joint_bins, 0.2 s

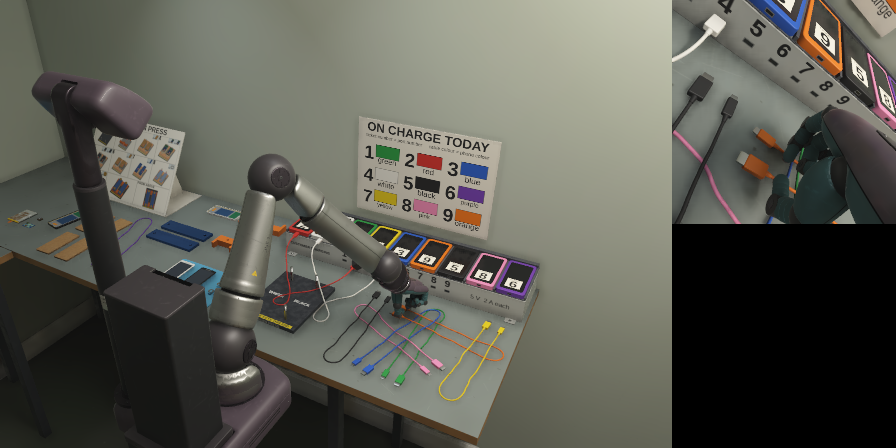R joints -4 36 -39 109 89 27 -94, 534 -197 841, -1 -7 -100, 99 -14 0, 5, tips 18 32 107, 18 62 108, 7 43 74, -10 40 66, -21 39 59. Torso joints 594. Base. Camera -618 -636 1802, 76 43 -49, 49 -87 0

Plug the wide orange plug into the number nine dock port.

131 132 132 129 141 127 116 14 128 128 128 128 128 128 128 128 128 128 128 128 128 128 128 128 128 128 128
